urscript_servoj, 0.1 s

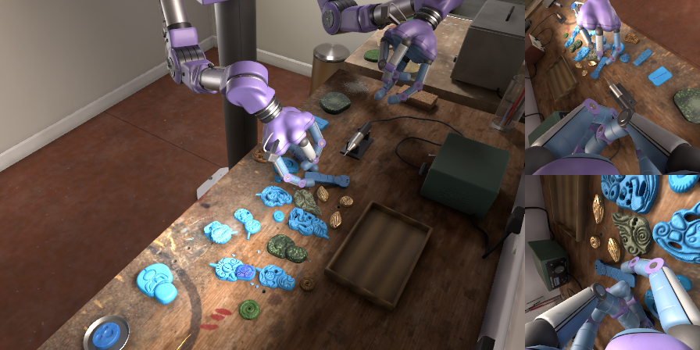R joints 30 7 83 63 -99 -145, 759 -191 34, 48 44 -76, -87 15 -46, 0, tips 0 37 115, 35 0 179, 0 35 179, 20 1 137. L joints 43 -6 78 90 -133 94, 704 25 156, 11 -70 -71, -92 -34 19, 0, tips 0 -37 114, -21 1 136, 0 -37 179, -37 1 179. Camera 1265 -659 660, -62 38 -69, 52 85 0
servoj([0.5190, 0.1142, 1.4525, 1.1054, -1.7197, -2.5313]) # right
rq_move(255) # right
set_thumb([0.000, 0.037, 0.115]) # right
set_index([0.035, 0.000, 0.179]) # right
set_middle([0.000, 0.035, 0.179]) # right
set_ring([0.020, 0.001, 0.137]) # right
servoj([0.7487, -0.0974, 1.3657, 1.5645, -2.3129, 1.6377]) # left
rq_move(255) # left
set_thumb([0.000, -0.037, 0.114]) # left
set_index([-0.021, 0.001, 0.136]) # left
set_middle([0.000, -0.037, 0.179]) # left
set_ring([-0.037, 0.001, 0.179]) # left

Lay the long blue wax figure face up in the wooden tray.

servoj([0.5168, 0.1137, 1.4507, 1.1021, -1.7140, -2.5362]) # right
set_thumb([0.000, 0.034, 0.122]) # right
set_index([0.034, 0.000, 0.179]) # right
set_ring([0.025, 0.000, 0.127]) # right
set_thumb([0.000, -0.034, 0.120]) # left
set_index([-0.025, 0.000, 0.127]) # left
set_ring([-0.037, 0.000, 0.179]) # left
